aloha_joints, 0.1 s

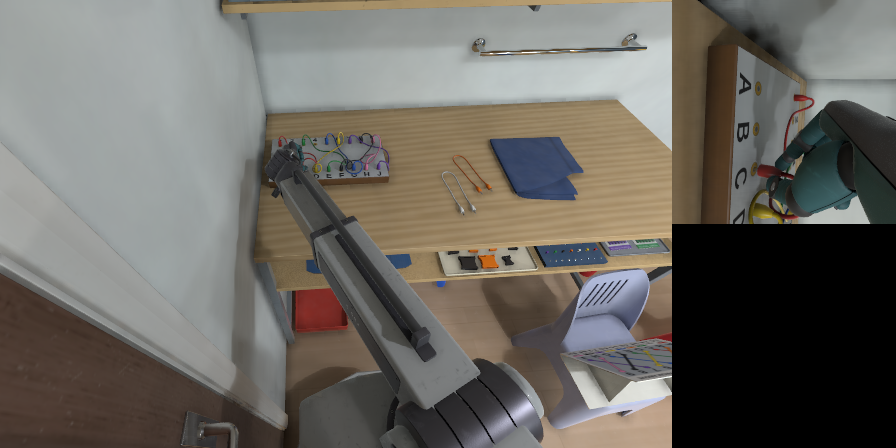R joints -23 82 170 -43 -39 -3, 807 212 891, 40 -57 -72, 83 56 1, 0, tips 15 39 123, 16 61 122, 6 37 87, -8 31 79, -18 32 70. Torso joints 635. Base. Head -5 53. Camera 28 166 1606, 60 -5 -80, -8 -100 0
[-0.405, 1.432, 0.170, -0.744, -0.685, -0.057, 0.00, 0.015, 0.039, 0.123, 0.016, 0.061, 0.122, 0.006, 0.037, 0.087, -0.008, 0.031, 0.079, -0.018, 0.032, 0.070, 0.635, 0.000, 0.000, 0.000, -0.081, 0.929]

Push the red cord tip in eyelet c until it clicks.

[-0.405, 1.432, 0.170, -0.744, -0.685, -0.057, 0.00, 0.016, 0.050, 0.117, 0.017, 0.055, 0.120, 0.006, 0.035, 0.083, -0.008, 0.030, 0.075, -0.017, 0.031, 0.067, 0.635, 0.000, 0.000, 0.000, -0.081, 0.929]
